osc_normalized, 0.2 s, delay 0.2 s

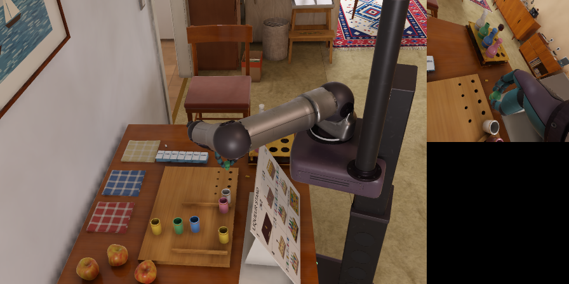R 429 -39 141, 0 0 -100, -54 -84 0, 18, tips 15 31 124, 24 63 125, 6 63 125, -10 41 56, -22 41 51. Base. Camera -72 1106 1200, 34 -72 -61, -92 -38 -7

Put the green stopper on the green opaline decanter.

[0.042, -0.275, 0.057, 0.007, 0.003, 0.025, 0.95, 0.000, 0.000, 0.000, 0.000, 0.000, 0.000, 0.000, 0.000, 0.000, 0.000, 0.000, 0.000, 0.000, 0.000, 0.000, 0.000, 0.000, 0.000]
